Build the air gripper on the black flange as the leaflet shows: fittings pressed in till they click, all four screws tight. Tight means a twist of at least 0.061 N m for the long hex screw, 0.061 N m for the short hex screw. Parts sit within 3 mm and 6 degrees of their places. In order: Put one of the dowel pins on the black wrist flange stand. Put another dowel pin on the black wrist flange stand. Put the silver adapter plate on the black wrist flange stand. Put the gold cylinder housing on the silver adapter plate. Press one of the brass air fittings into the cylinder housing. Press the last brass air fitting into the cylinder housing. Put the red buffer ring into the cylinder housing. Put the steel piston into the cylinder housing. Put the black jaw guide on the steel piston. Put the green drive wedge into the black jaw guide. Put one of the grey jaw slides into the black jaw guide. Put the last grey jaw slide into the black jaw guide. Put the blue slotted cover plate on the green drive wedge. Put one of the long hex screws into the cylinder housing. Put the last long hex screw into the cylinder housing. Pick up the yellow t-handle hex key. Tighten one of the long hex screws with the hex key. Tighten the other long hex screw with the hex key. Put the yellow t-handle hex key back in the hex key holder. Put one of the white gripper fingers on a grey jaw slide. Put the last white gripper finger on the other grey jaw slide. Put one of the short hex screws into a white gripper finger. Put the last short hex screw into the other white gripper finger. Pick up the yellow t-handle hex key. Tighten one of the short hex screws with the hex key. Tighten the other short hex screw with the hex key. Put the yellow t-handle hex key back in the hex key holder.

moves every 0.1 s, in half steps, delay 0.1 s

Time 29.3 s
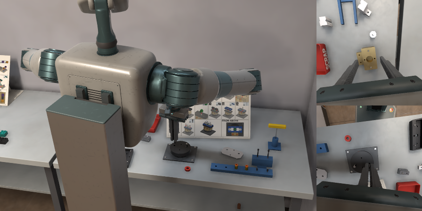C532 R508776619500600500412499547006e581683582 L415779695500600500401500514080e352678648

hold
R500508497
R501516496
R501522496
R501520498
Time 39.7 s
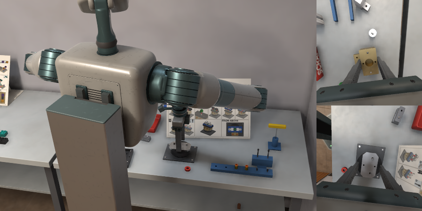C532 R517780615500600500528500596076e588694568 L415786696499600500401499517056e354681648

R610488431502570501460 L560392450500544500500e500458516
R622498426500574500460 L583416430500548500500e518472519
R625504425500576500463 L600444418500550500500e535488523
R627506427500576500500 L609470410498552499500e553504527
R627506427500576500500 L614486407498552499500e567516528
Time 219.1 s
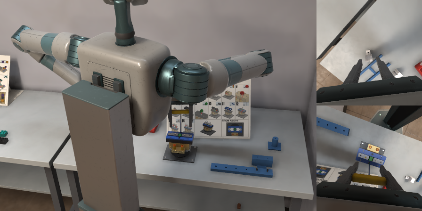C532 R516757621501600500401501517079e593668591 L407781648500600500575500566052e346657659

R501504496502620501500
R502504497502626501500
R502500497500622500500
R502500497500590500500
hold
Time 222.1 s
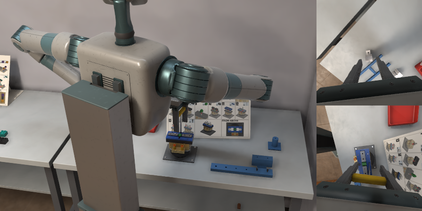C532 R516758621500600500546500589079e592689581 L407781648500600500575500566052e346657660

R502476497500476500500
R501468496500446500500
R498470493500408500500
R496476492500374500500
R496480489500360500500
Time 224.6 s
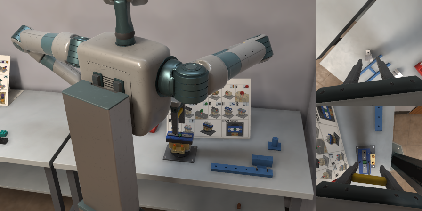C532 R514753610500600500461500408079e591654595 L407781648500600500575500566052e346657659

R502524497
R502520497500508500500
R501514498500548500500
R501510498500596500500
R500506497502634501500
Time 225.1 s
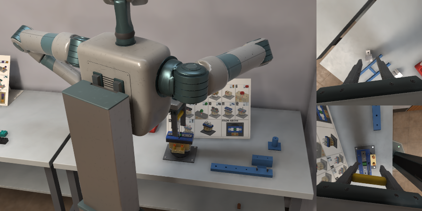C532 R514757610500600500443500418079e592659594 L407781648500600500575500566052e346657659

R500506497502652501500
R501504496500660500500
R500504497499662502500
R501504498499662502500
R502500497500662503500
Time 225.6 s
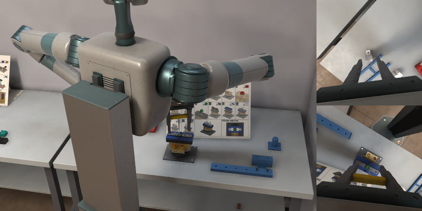C532 R514757610500600500400500510079e594673588 L408781648500600500575500566052e346657659

R502500497502662501500
R502500497502662501500
R502500497500662500500
R502502497500662500500
R502502497500662500500
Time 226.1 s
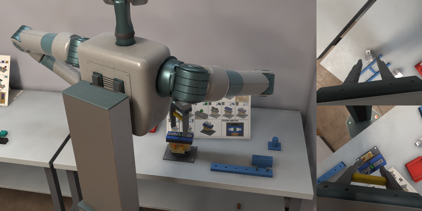C532 R514757610500600500464500593079e594687581 L407781648500600500575500566052e345657659

R502502497502662501500
R502502497502662501500
R502502497502664501500
R502502497500664500500
R502502497500662500500
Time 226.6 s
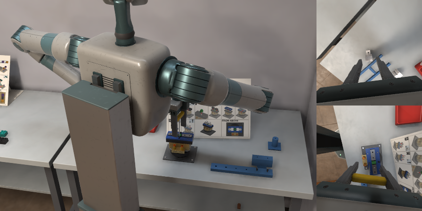C532 R514757610500600500567500574079e590702574 L407781648500600500575500566052e346657659

R502502497500662500500
R502502497501662498500
R504502495501662498500
R504502495501662498500
R504502495500660500500e458558469
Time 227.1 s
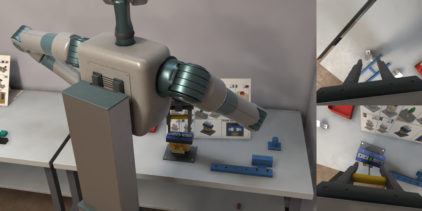C532 R514757610500600500597500474079e582717566 L407781648500600500575500566052e346657659

R502502494500658500500e472534483
R502502494498656499500e487514494
R501502496498652499500e492504501
R501502496498616499500e495500503
R502502494498572499500
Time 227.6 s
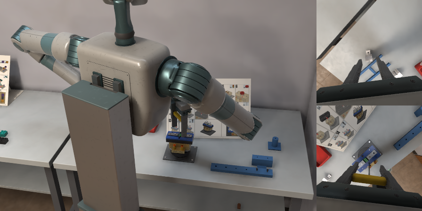C532 R514757610499600501527501404079e579721563 L408781648500600500575500566052e346657660

hold
hold
hold
hold
R502494494e503492512
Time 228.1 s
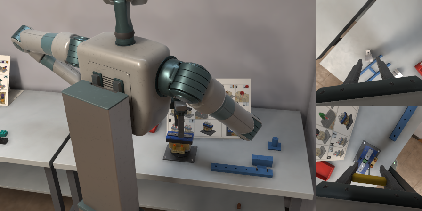C532 R514757610499600501513501401079e579721563 L407781648500600500575500566052e346657660

R501488496498490499500e508482519
R501486496498448499500e523460529
R502486494498400499500
R502492497501362498500
R502496497500346500500
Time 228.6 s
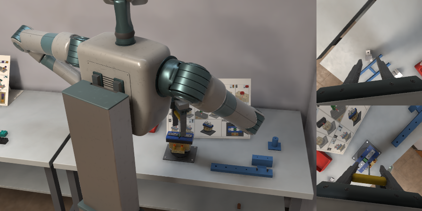C532 R514756610501600500561500421079e583714568 L408781648500600500575500566052e346657660

R501498498500340500500
R502498497499338502500
R501498498499336502500
R501498498499336502500
R501498498500336500500
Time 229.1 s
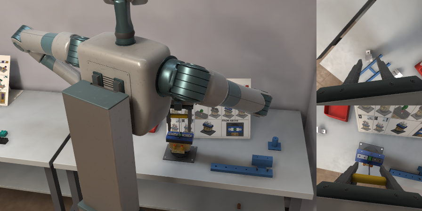C532 R514756610500600500600500508079e591699575 L408781648500600500575500566052e346657660

R501498498500336500500
R500498497500336500500
R500498497500336500500
R500498497500336500500e510424536
R501498498498336499500
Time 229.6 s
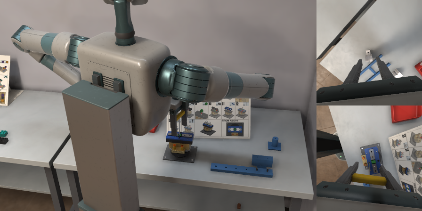C532 R514756610500600501525499597079e594685582 L407781648500600500575500566052e346657659

R501498498498336499500
R501498498497336500500
R500498497497336500500
R500498497500336500500
R500498497500336500500e491430531
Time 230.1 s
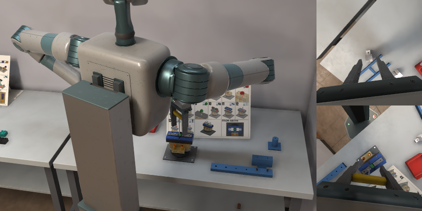C532 R514756611500600500431500573079e594671588 L407781648500600500575500566052e345657659

R500498497500336500500
R500498497500336500500
R501498496500338500500
R501498496500336500500e479430529
R499500494500344500500
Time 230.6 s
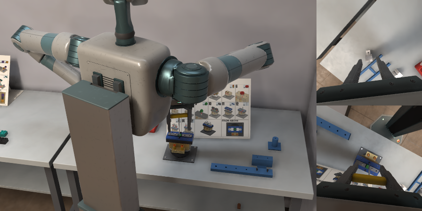C532 R514756610500600500405500470079e592657594 L407781648500600500575500566052e346657659

R501504496500386500500
R500508497500442500500
R501508498500522500500
R501506498500590500500
R502502497500634500500
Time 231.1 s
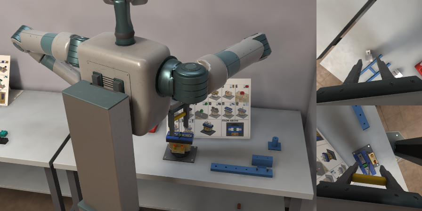C532 R514757610500600500418500443079e590655596 L407781648500600500575500566052e346657659

R502500497500654500500
R502500497500662500500e515566471
R502500497500664500500
R502500497500666500500
R502500497500666500500
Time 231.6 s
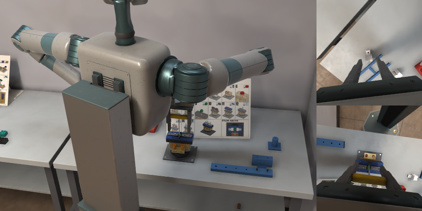C532 R514757610500600500411500546079e593668590 L407781648500600500575500566052e346657659

R502500497500666500500
R502502497502664501500
R502502497502664501500e503568467
R502502497502664501500
R502502497500664500500
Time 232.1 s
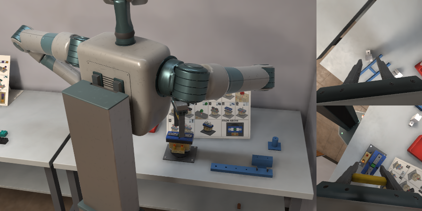C532 R514757610500600500503500600079e595682583 L407781648500600500575500566052e346657659

R502502497500664500500
R501502496500664500500
R501502496500664500500
R501502496500664500500
R501502496500664500500
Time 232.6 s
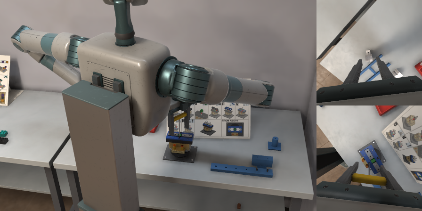C532 R514757610500600500591500541079e592697576 L407781648500600500575500566052e345657659

R501502496501664498500
R501502496501664498500
R501502496500664500500
R501502496500666500500
R501502496500666500500e449574462
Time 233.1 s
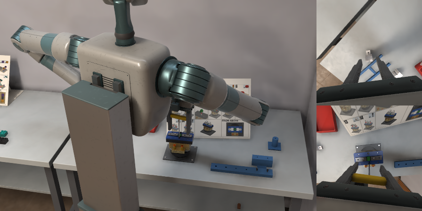C532 R514757610500600500577501436079e585712568 L407781648500600500575500566052e345657659

R501502496500656500500
R501502496500614500500
R501502496498566499500
R501502496498528499500
hold
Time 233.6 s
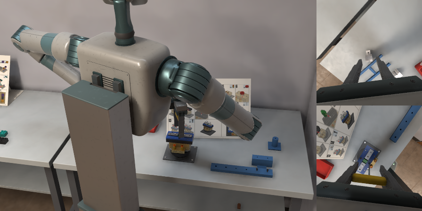C532 R514757610500600501515501401079e578721563 L407781648500600500575500566052e346657660

hold
hold
R501494496e507490511
R501488496500490500500e512480517
R501486496500448500500e529458528
R501486496498400499500
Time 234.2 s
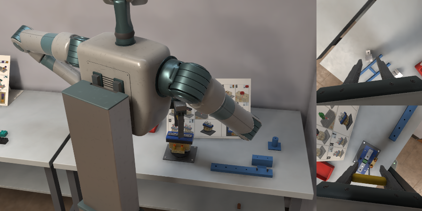C532 R514757610500600501515501401079e580719565 L408781648500600500575500566052e346657659

R501492496500362500500
R502496497500346500500
R502498497499340502500
R502498497499338502500
R501500496499336502500
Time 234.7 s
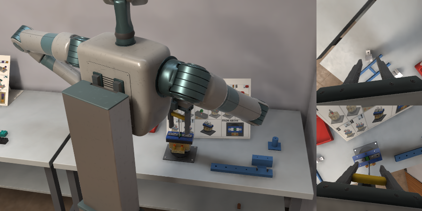C532 R514756610501600500589500454079e588705573 L408781648500600500575500566052e346657659

R501498498500336500500
R501498498500336500500
R501498498500336500500
R501498498499336502500
R501498498499336502500e514422534
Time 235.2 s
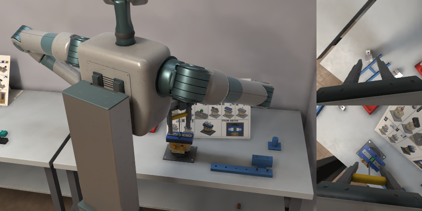C532 R514756610501600501580499560079e593690579 L407781648500600500575500566052e346657659

R501498498499336502500
R500498497500336500500
R500498497500336500500
R500498497500336500500
R500498497500336500500
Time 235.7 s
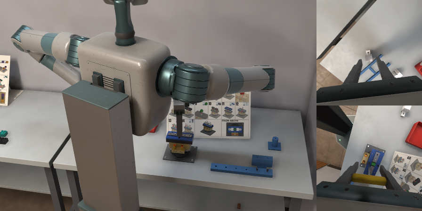C532 R514756610500600500481500598079e595676586 L407781648500600500575500566052e346657659

R501498498500336500500e491428534
R501498498498336499500
R500498497498336499500
R500498497500336500500
R500498497500336500500e482434529
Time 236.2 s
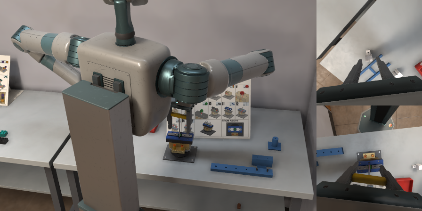C532 R514756610500600500403500525079e593663592 L407781648500600500575500566052e345657659

R501498496500336500500
R501500496500344500500
R501504496500386500500e480454522
R500508497500442500500
R500508497500524500500
